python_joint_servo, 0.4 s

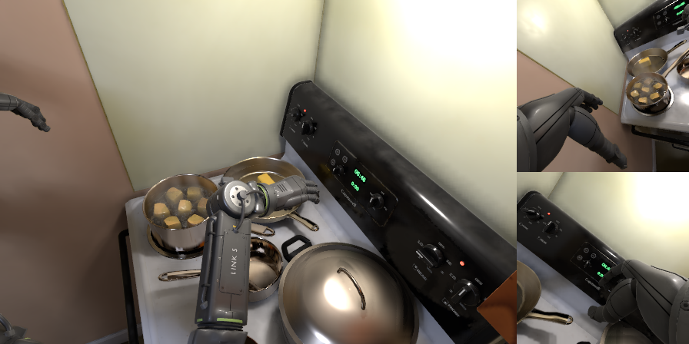R joints 28 64 -19 105 14 -68 66, 588 -480 1136, 46 -22 -86, 67 -54 50, 38, tips 13 15 104, 17 66 106, 4 66 105, -10 66 102, -23 68 91. L joints 157 17 -105 118 -67 73 -86, 347 -24 1318, 0 0 -100, -100 0 0, 81, tips 13 10 103, 18 -89 104, 3 -90 105, -11 -90 102, -24 -88 86. Torso joints 818. Camera 116 -598 1646, 68 31 -67, 42 -91 0
right.servo_j([0.494, 1.118, -0.328, 1.841, 0.250, -1.180, 1.146])
right.gripper.move(0.038)
right.move_thumb(0.013, 0.015, 0.104)
right.move_index(0.017, 0.066, 0.106)
right.move_middle(0.004, 0.066, 0.105)
right.move_ring(-0.010, 0.066, 0.102)
right.move_little(-0.023, 0.068, 0.091)
left.servo_j([2.734, 0.298, -1.829, 2.065, -1.163, 1.270, -1.503])
left.gripper.move(0.081)
left.move_thumb(0.013, 0.010, 0.103)
left.move_index(0.018, -0.089, 0.104)
left.move_middle(0.003, -0.090, 0.105)
left.move_ring(-0.011, -0.090, 0.102)
left.move_little(-0.024, -0.088, 0.086)
torso.move(0.818)

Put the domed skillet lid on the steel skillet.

right.servo_j([0.102, 1.714, -0.290, 1.999, 0.288, -1.032, 1.692])
right.move_thumb(0.013, 0.013, 0.104)
right.move_index(0.017, 0.064, 0.106)
right.move_middle(0.003, 0.065, 0.105)
right.move_ring(-0.010, 0.064, 0.102)
right.move_little(-0.023, 0.066, 0.091)
left.servo_j([2.733, 0.302, -1.832, 2.066, -1.165, 1.269, -1.505])
